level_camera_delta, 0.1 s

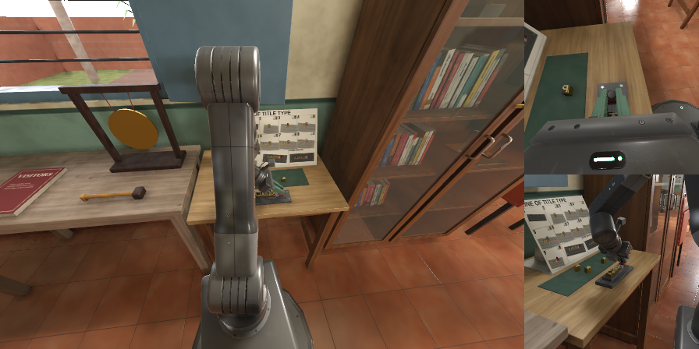R 82 564 530, 73 68 8, 10 0 -99, 15. Camera 619, 0 67 75, 100 0 0

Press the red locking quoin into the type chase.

R500506500500500500493
